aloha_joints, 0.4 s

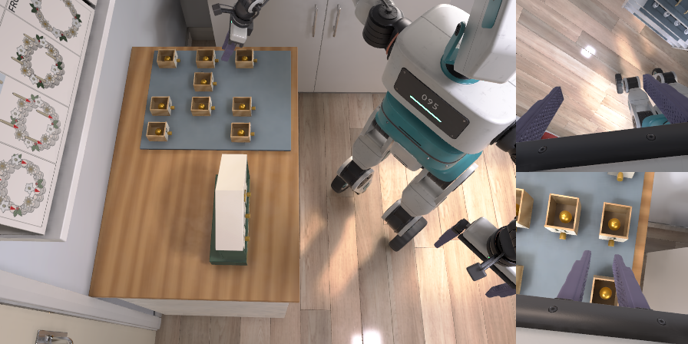R joints 94 115 -98 110 -107 69 -140, 305 -640 937, 28 -25 -93, -67 -74 0, 36. L joints -16 130 39 104 131 -95 35, 376 315 1184, 0 0 -100, 0 -100 0, 128. Torso joints 383. Base. Camera 801 175 2126, -23 -31 -92, -76 65 -3
[-0.287, 2.260, 0.678, 1.807, 2.283, -1.664, 0.609, 1.00, 1.641, 2.011, -1.711, 1.918, -1.865, 1.206, -2.444, 0.28, 0.383, 0.000, 0.000, 0.000]

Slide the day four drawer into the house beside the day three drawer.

[-0.287, 2.258, 0.676, 1.812, 2.280, -1.660, 0.612, 1.00, 1.638, 2.008, -1.761, 1.853, -1.867, 1.136, -2.489, 0.28, 0.384, 0.000, 0.000, 0.000]
